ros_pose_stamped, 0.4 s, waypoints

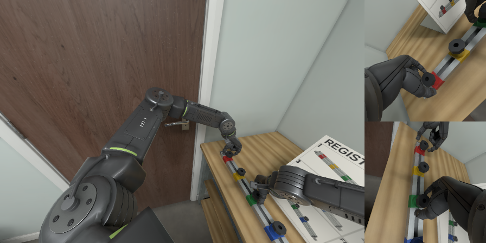R 471 20 57, -17 -10 -98, 87 44 -20, 29, tips 13 10 104, 13 68 105, 5 36 62, -8 33 55, -18 33 50. L 581 192 57, -14 13 -98, -72 67 20, 30, tips 13 -10 105, 13 -68 106, 6 -37 62, -8 -34 55, -18 -32 50. Base. Camera 116 64 548, 57 59 -57, 71 -70 0
right_pose: {position: {x: 0.4709, y: 0.0204, z: 0.0570}, orientation: {x: -0.521, y: -0.848, z: 0.088, w: 0.048}}
right_gripper: {position: 0.0295}
right_thumb: {thumb_x: 0.0129, thumb_y: 0.0103, thumb_z: 0.1043}
right_index: {index_x: 0.0127, index_y: 0.0684, index_z: 0.1051}
right_middle: {middle_x: 0.0052, middle_y: 0.0364, middle_z: 0.0621}
right_ring: {ring_x: -0.0079, ring_y: 0.0334, ring_z: 0.0551}
right_little: {little_x: -0.0181, little_y: 0.0331, little_z: 0.0498}
left_pose: {position: {x: 0.5814, y: 0.1917, z: 0.0569}, orientation: {x: 0.396, y: -0.913, z: -0.091, w: 0.040}}
left_gripper: {position: 0.0298}
left_thumb: {thumb_x: 0.0131, thumb_y: -0.0100, thumb_z: 0.1048}
left_index: {index_x: 0.0127, index_y: -0.0678, index_z: 0.1057}
left_middle: {middle_x: 0.0055, middle_y: -0.0369, middle_z: 0.0620}
left_ring: {ring_x: -0.0084, ring_y: -0.0339, ring_z: 0.0551}
left_little: {little_x: -0.0183, little_y: -0.0324, little_z: 0.0500}
base: {forward: 0.0000, left: 0.0000, turn_left: 0.000}

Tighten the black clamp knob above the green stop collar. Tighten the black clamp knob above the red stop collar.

right_pose: {position: {x: 0.4719, y: 0.0203, z: 0.0566}, orientation: {x: -0.061, y: -0.993, z: 0.098, w: 0.005}}
right_gripper: {position: 0.0292}
right_thumb: {thumb_x: 0.0133, thumb_y: 0.0100, thumb_z: 0.1043}
right_index: {index_x: 0.0128, index_y: 0.0682, index_z: 0.1050}
right_middle: {middle_x: 0.0052, middle_y: 0.0367, middle_z: 0.0618}
right_ring: {ring_x: -0.0080, ring_y: 0.0334, ring_z: 0.0545}
right_little: {little_x: -0.0175, little_y: 0.0328, little_z: 0.0488}
left_pose: {position: {x: 0.5814, y: 0.1903, z: 0.0573}, orientation: {x: 0.779, y: -0.620, z: -0.057, w: 0.076}}
left_gripper: {position: 0.0309}
left_thumb: {thumb_x: 0.0135, thumb_y: -0.0092, thumb_z: 0.1047}
left_index: {index_x: 0.0127, index_y: -0.0676, index_z: 0.1057}
left_middle: {middle_x: 0.0047, middle_y: -0.0367, middle_z: 0.0615}
left_ring: {ring_x: -0.0085, ring_y: -0.0340, ring_z: 0.0544}
left_little: {little_x: -0.0180, little_y: -0.0325, little_z: 0.0494}
base: {forward: 0.0000, left: -0.0001, turn_left: 0.001}
